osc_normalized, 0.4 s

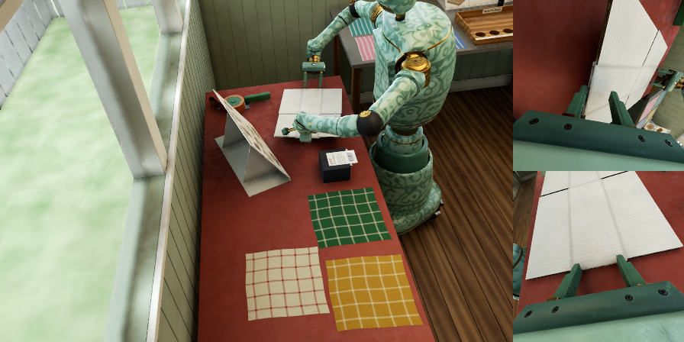R 408 -268 17, 15 80 -58, 98 -18 1, 64. L 480 168 73, -10 -61 -79, -13 -78 62, 40. Base. Camera 606 1687 1353, 6 -72 -70, -99 3 -11

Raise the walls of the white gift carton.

[0.000, 0.000, 0.000, 0.000, 0.000, 0.000, -0.17, -0.003, -0.015, 0.057, 0.000, 0.000, 0.000, 0.27, 0.000, 0.000, 0.000]
